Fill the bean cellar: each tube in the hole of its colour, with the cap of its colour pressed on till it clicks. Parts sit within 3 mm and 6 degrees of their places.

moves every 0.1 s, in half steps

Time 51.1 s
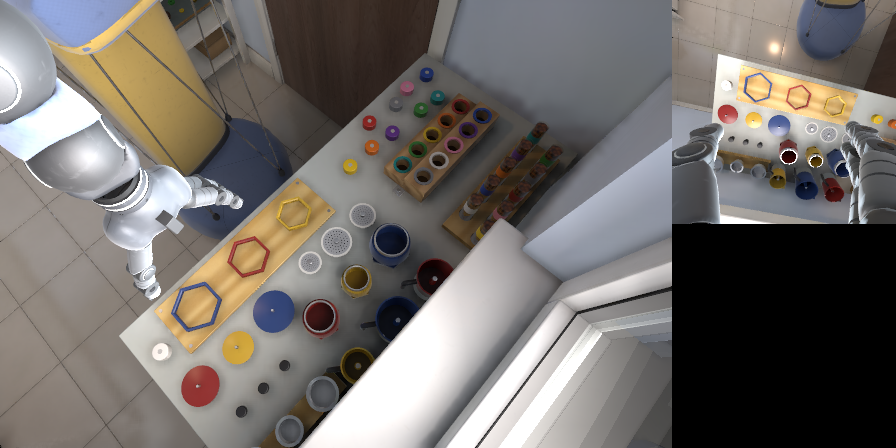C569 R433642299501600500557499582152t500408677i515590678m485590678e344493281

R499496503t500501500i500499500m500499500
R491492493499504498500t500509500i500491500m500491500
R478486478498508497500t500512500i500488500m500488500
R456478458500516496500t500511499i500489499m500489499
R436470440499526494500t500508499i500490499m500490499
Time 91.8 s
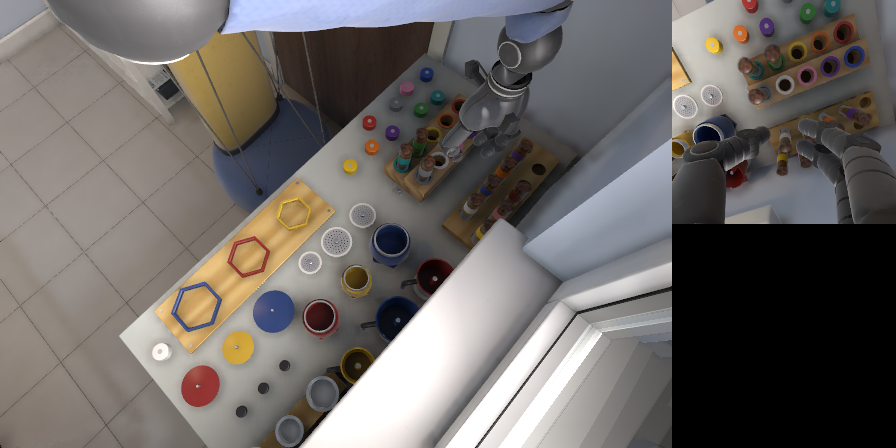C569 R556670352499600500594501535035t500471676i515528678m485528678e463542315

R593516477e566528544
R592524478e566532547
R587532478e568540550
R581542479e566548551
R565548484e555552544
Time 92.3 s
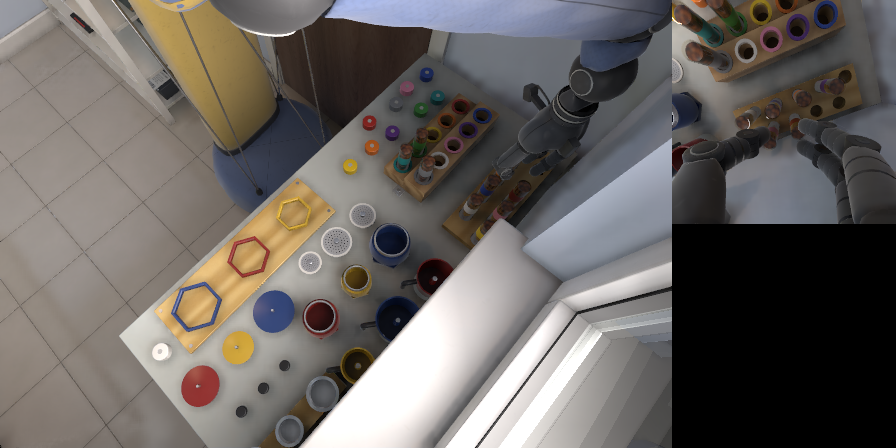C569 R581678346499600501594501535035t500471676i515528678m485528678e481550329

R540546492e536546530
R517536497e518532515
R504516500e509520507
hold
hold
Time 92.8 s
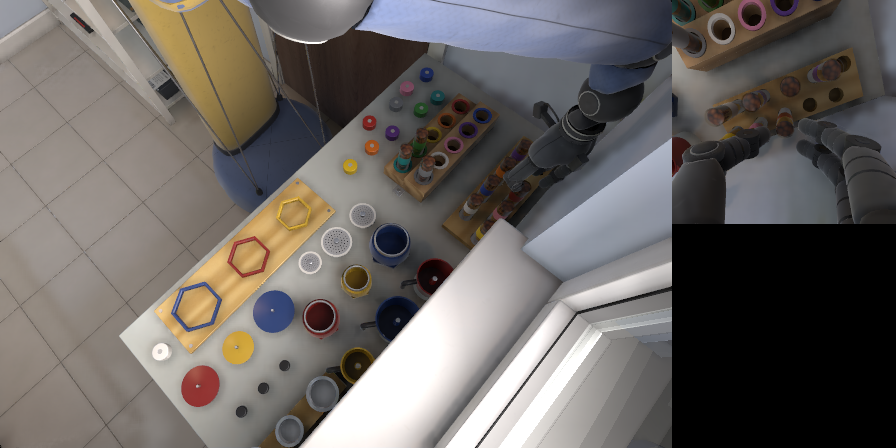C569 R587686344500600500594500535035t500471676i515528678m485528678e486556333

hold
R499518503t500504500i500496500m500495500
R497536502
R497534502t500504500i500496500m500495500
R500516500t500504500i500496500m500495500
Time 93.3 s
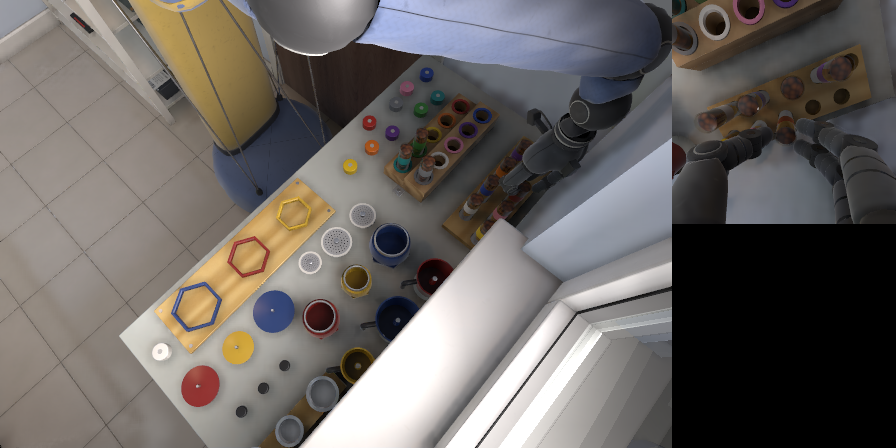C569 R586691344500600500594500535028t500474676i515524678m485524678e486560333

R499504503t500504500i500496500m500495500
Rt500504500i500496500m500495500
Rt500499500i500496500m500501500
Rt500501500i500499500m500499500
Rt500506498i500497499m500495498
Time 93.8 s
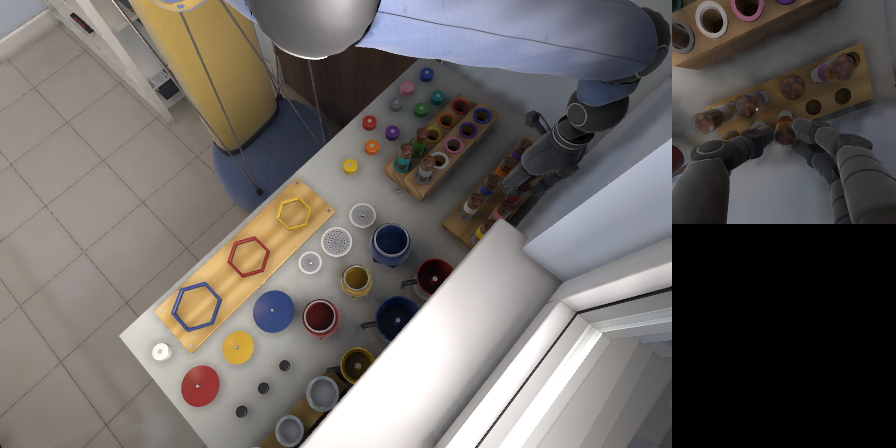C569 R586692344500600500594500535022t500476677i515520678m485521678e486561333

R499494503t500511496i500494497m500492497
R499478503
R499454503t500509497i500494498
R499424503m500493498e497456502
R498402504e495444503
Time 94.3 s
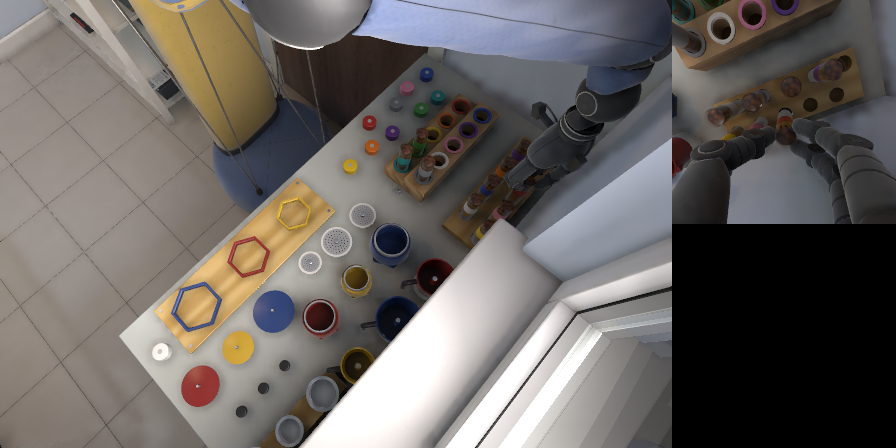C569 R586683344500600500594500535019t500479676i515520678m485519678e485555332

R495394515t500509497i500493498m500492498e493442504
R491402528t500510497i500492498e491444505
R484422551t500511496i500491497m500490497e493458504
R475448575t500512496i500490497e496470505
R471476592e501486506
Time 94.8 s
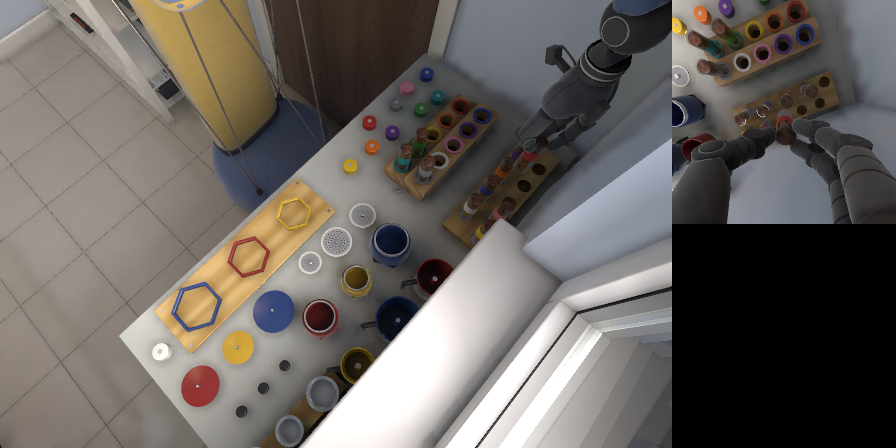C569 R583661354501600500594500535018t500479676i515520678m485519678e481539331

R469492600e507498508
R468504606e510506508
R468508603t500508498i500494498m500493498e514510512
R467514601e518516515
R466522599t500508497e521522515
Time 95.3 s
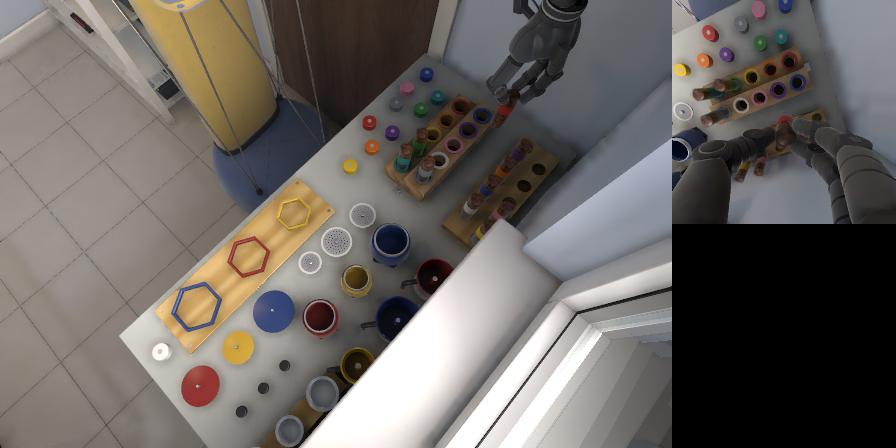C569 R575661379500600499594500535019t500478676i515520678m485519678e483539334

R468530598e525528518
R470538595e527530521
R473552584
R478562572
R487556548
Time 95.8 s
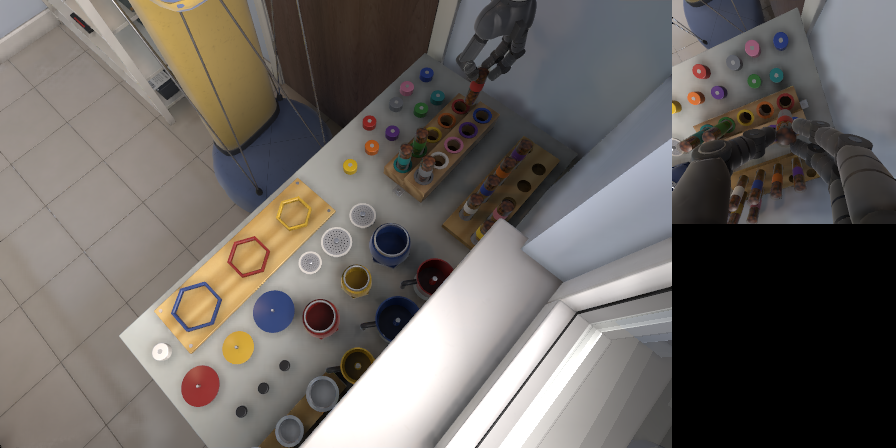C569 R566675406500600500594500535019t500479676i515520678m485519678e490548340

R491546524
R496524509t500509497i500493498m500492497
Ri500494498
hold
Rm500493498
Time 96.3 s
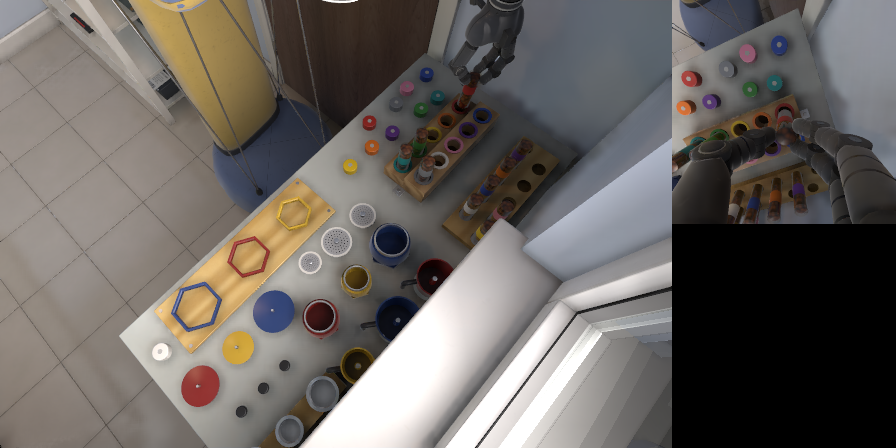C569 R565681408500600500594500535018t500479676i515520678m485519678e492553341

R499498503
R499506505
R497514507
R499520505
R499524503e504514502
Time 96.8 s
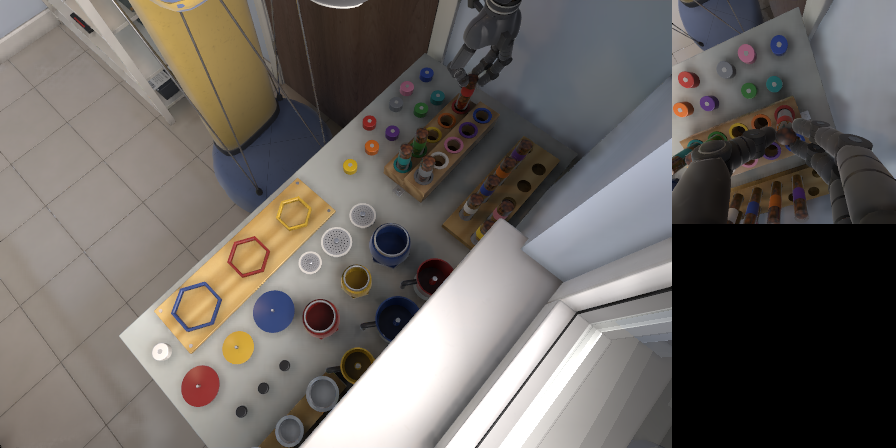C569 R565684409500600500594500535019t500479676i515520678m485519678e493555341

R499530503
R498530504
R498522504
R498510501
hold
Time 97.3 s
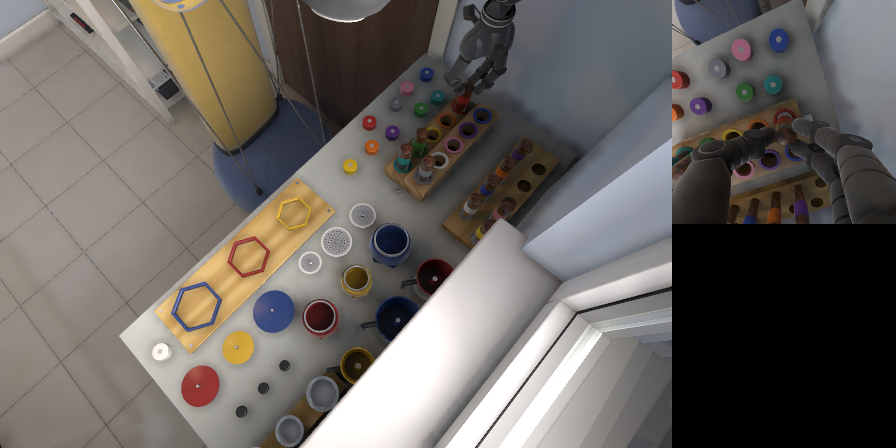C569 R565691409500600500594500535019t500479676i515520678m485519678e493559341

R499498503
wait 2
Rt500504499i500497499m500496499
R499498503500498500500t500499500i500499500m500499500
Rt500499500i500501500m500502500
Rt500498500i500503500m500503500
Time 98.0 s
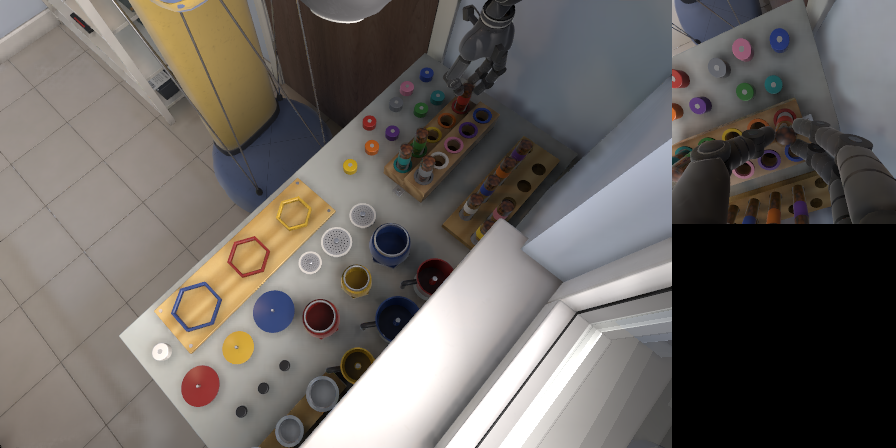C569 R565691409500600500593500536021t500477677i515520678m485520678e493559341

Rt500497500i500504500m500504500
R499494503t500494500i500507500m500507500
R499478503
R499458503499502498500t500497500
R499436498i500501500e493462497
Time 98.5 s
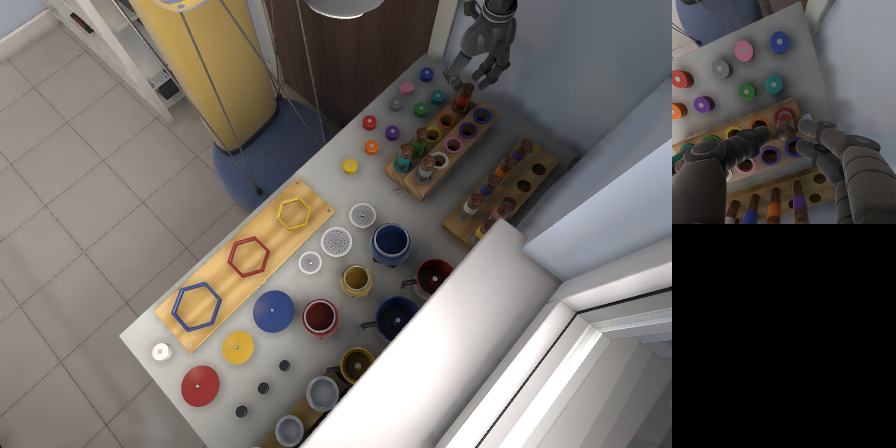C569 R565687409501600500593500535034t500471677i515528678m485528678e493557341

R498426489500498500500e486448492
R496440458501492502500
R495464426499486503500
R495478405500484500500
R493490399500482500500
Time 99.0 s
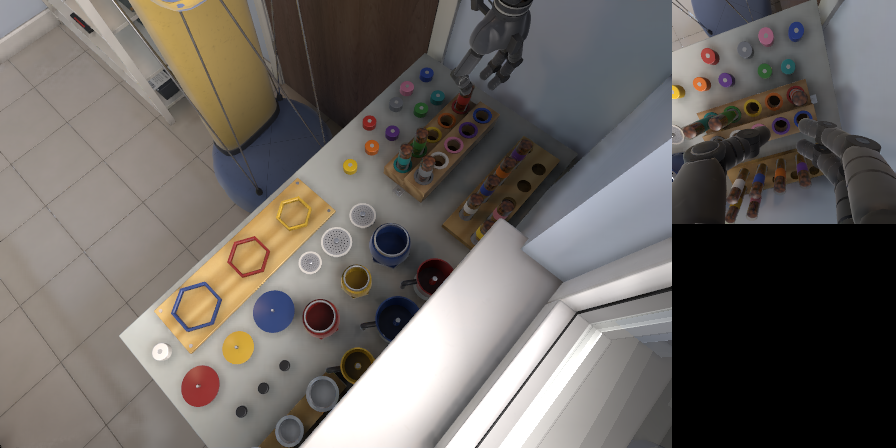C569 R564674394501600500590500544035t500471677i515528678m485528678e484546333

R492498397500482500500e457488460
R494500401498482501500e461486465
R493502399498482501500e464496468
R494508401500482500500e464500468
R491514400500482500500
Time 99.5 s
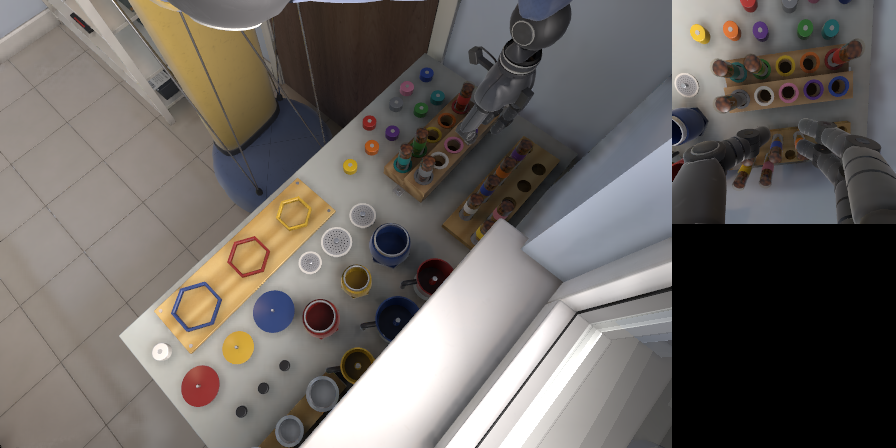C569 R562675365500600500581500559035t500471677i515528678m485528678e472543322

R491518400498482501500
R495526405498482501500
R495532414499484498500e483518483
R495534440499488498500
R497530467
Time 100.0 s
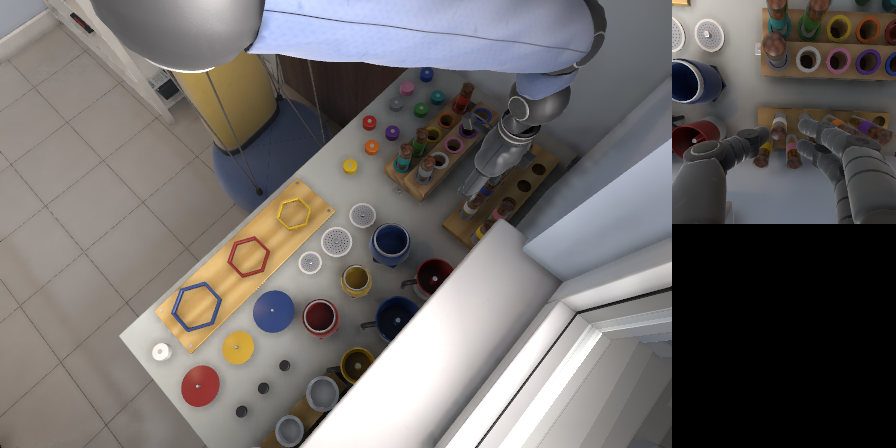C569 R560683340500600501571500571035t500471677i515528678m485528678e466546316

R499518487497498499500
hold
hold
R500496504500500500500
hold
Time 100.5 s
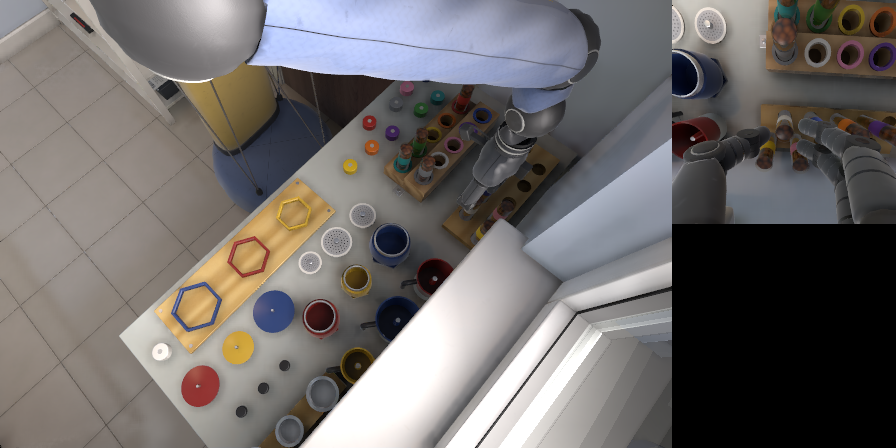C569 R560686338500600500570500571035t500471677i515528678m485528678e466548316

hold
R503498498
R506498494
hold
R502496499
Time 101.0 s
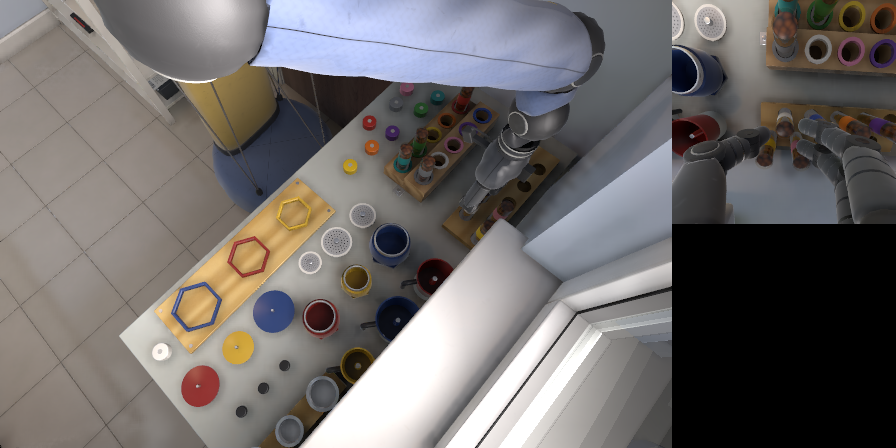C569 R561686337500600500570500572035t500471677i515528678m485528678e466548316

hold
hold
R498518504t500504500i500496500m500495500
R497536502t500505500i500495500m500494500
R498534501t500505500i500495500m500494500
